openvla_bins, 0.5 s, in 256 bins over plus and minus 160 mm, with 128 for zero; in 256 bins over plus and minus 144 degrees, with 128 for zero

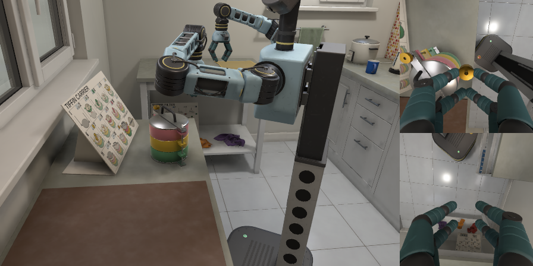R 99 -370 1550, -2 90 44, -97 9 -24, 29, tips 19 -23 131, 19 23 131, -19 24 132, -19 -23 131. L -25 -158 1228, -3 90 44, 99 -5 15, 19, tips 19 18 131, 19 -18 131, -19 -7 127, -19 6 127. Base. Camera 636, 2 -90 -44

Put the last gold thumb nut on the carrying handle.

128 128 128 128 128 128 68 128 128 128 128 128 128 128 128 128 128 128 128 128 128 128 128 128 128 10 127 129 128 128 128 128 128 128 128 128 128 128 126 125 131
